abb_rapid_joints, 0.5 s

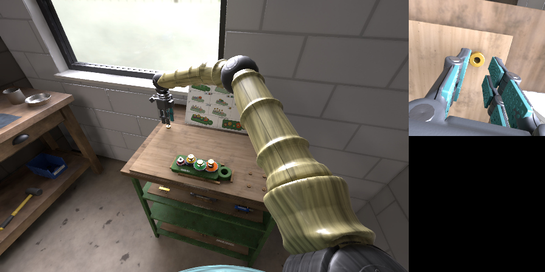R joints 104 24 46 55 125 70 -17, 985 -284 74, -1 0 -100, 59 -81 -1, 29. Torso joints 676. Base. Head -29 40. Camera 125 -42 674, 67 -38 -64, -49 -87 0
MoveAbsJ [104.4,23.6,46.1,54.9,124.9,69.6,-16.8], vmax, fine, tool0;
g_MoveTo 29.4;
Set_torso [676.0];
Set_base [0.0,0.0,0.0];
Set_head [-29.4,39.8];

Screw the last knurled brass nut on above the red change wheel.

MoveAbsJ [103.8,23.7,46.4,55.1,124.3,68.5,-19.6], vmax, fine, tool0;
Set_head [-29.3,39.8];
